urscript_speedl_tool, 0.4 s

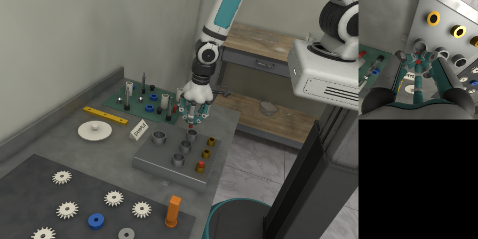R 122 510 795, 0 100 0, -79 0 -62, 10, tips 0 -13 146, 12 -4 147, 8 10 147, -8 11 147, -13 -4 146. Base. Camera 638, 8 54 84, 99 -15 0

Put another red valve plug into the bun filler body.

speedl(in_tool([0.147, -0.011, -0.003, 0.00, 0.00, 0.00]), a=5)
rq_move(255)
set_thumb([0.000, 0.007, -0.005])
set_index([-0.009, 0.003, -0.006])
set_middle([-0.005, -0.009, -0.008])
set_ring([0.005, -0.010, -0.010])
set_little([0.010, 0.005, -0.010])
set_base([0.000, 0.000, 0.000])
